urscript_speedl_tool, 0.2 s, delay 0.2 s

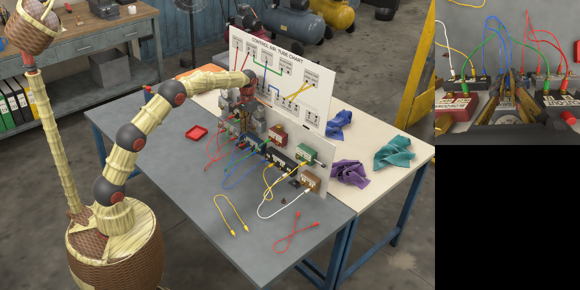R 123 1164 1619, 1 100 0, -63 1 78, 11. Base. Camera 1394, -1 61 79, 100 2 0

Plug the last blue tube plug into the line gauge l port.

speedl(in_tool([-0.025, 0.001, -0.001, 0.00, 0.00, 0.00]), a=5)
rq_move(254)
set_base([0.000, 0.000, 0.00])
